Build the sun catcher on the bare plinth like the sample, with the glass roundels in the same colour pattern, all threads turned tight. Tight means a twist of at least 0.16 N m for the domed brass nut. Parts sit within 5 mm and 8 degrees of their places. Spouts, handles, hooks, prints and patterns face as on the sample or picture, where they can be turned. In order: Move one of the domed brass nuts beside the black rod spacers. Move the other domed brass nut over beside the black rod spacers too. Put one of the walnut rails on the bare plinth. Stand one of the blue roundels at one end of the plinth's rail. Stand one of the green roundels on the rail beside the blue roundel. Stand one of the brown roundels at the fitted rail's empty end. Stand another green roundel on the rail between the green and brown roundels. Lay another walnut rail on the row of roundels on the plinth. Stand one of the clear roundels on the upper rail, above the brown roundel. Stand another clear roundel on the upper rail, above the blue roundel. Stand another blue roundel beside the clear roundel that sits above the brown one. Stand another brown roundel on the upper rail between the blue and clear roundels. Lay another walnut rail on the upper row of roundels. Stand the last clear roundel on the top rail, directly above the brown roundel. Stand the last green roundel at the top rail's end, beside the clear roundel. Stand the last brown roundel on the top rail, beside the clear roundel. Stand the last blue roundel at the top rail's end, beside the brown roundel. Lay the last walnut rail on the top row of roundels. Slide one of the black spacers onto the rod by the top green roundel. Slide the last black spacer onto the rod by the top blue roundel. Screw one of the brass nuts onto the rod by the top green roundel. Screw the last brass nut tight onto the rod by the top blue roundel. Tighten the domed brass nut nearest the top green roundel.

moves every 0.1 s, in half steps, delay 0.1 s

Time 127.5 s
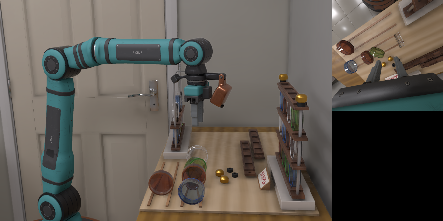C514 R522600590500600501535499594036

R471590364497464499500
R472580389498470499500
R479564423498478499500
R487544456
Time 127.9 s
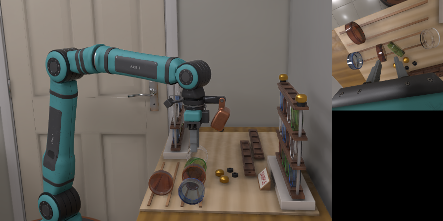C514 R518613571500600500517500599036

hold
hold
hold
R498498502
hold
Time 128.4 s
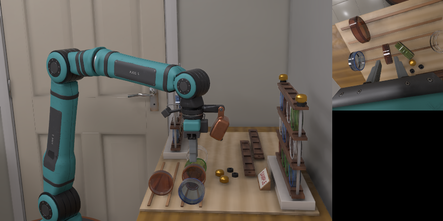C514 R518616568500600500515500599036

hold
hold
hold
R499498504
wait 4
R498512502500498500500
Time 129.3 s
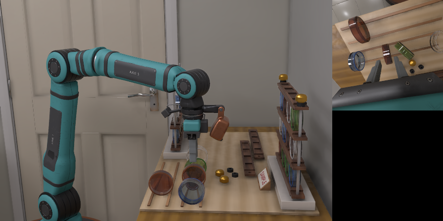C514 R518616568500600500515500599036

R498532502500496500500
R498556502
R500570502500496500500
R499568504
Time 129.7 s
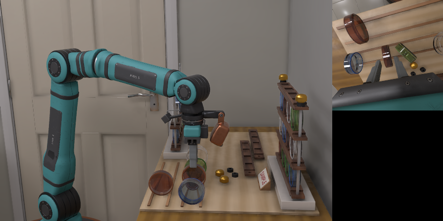C514 R518624568500600500513500599036

R498556502
R498536502
hold
hold
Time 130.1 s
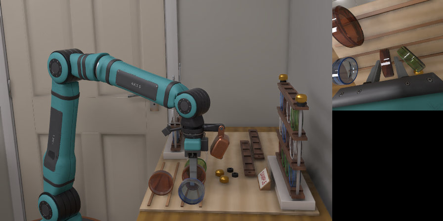C514 R518632568500600500512500599036

hold
hold
R498496502500500500464
hold
hold
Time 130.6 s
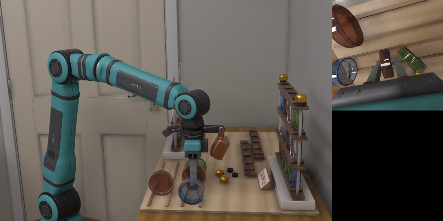C514 R518632568500600500512500599022

hold
R498488502
R500472502
R498442502
R498404502
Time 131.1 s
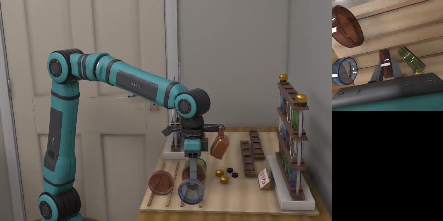C514 R518630568500600500512500599022

R490370515500506500500
R478350537500514500500
R460354568500526500500
R444370598500536500500
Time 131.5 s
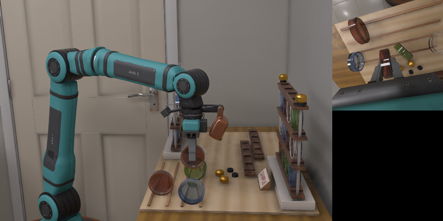C514 R516610571500600500517500599022

R433392621500544500500
R429410637500550500500
R429422646500552500500
R434426653500552500500
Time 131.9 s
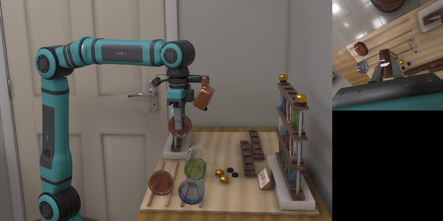C514 R506593590500600500540500591022

R439430657500550500500
R446430658502550499500
R455432661502550499500
R465432663503552500500
